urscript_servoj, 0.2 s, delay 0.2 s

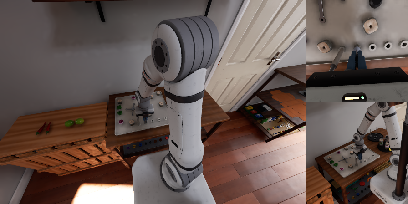R joints -17 13 137 0 30 17, 391 102 922, -1 0 -100, 0 -100 0, 4. Torso joints 497. Base. Camera 1 133 1527, 65 -14 -74, -22 -98 0
servoj([-0.2967, 0.2345, 2.3849, 0.0044, 0.5269, 0.2894])
rq_move(245)
set_torso([0.497])
set_base([0.000, 0.000, 0.0000])

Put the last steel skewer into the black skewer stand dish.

servoj([-0.2968, 0.1926, 2.3742, 0.0040, 0.5791, 0.2900])
rq_move(254)
